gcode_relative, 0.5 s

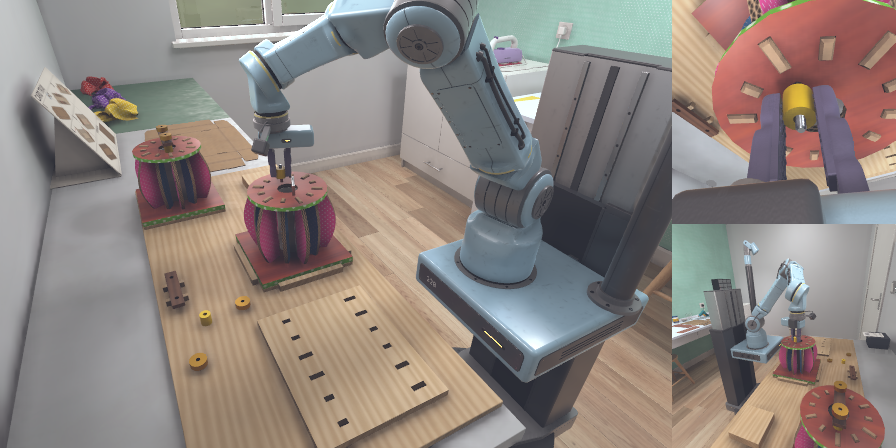R 445 -260 197, 0 0 -100, -94 34 0, 18. Base. Camera 677 475 540, -38 -76 -53, -89 45 0

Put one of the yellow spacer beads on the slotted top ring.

G91 G1 X-0.3 Y-0.3 Z-9.3 A0.0 B0.0 C0.0 S33.0
